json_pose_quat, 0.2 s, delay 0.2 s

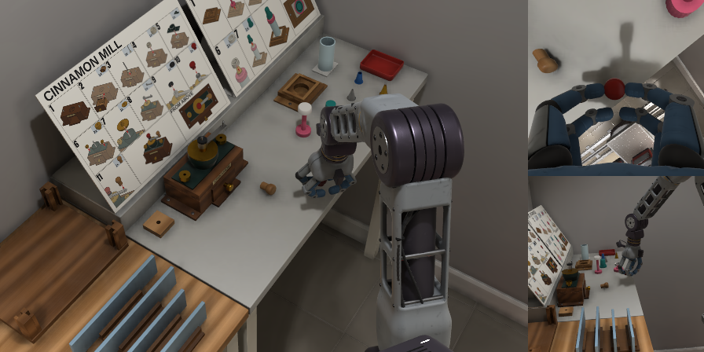R 673 -359 40, 16 -13 -98, -64 -77 -1, 24, tips 19 -21 131, 18 18 132, -18 12 129, -18 -12 129. Camera 252 534 1194, 36 -55 -75, -83 -55 1
{"arm": {"position": [0.673, -0.359, 0.040], "rotation": [0.032, 0.936, -0.337, 0.097], "gripper": 0.024, "thumb": [0.019, -0.021, 0.131], "index": [0.018, 0.018, 0.132], "middle": [-0.018, 0.012, 0.129], "ring": [-0.018, -0.012, 0.129]}}

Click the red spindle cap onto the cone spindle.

{"arm": {"position": [0.752, -0.321, 0.110], "rotation": [0.028, 0.953, -0.284, 0.099], "gripper": 0.009, "thumb": [0.019, -0.017, 0.130], "index": [0.018, 0.013, 0.129]}}
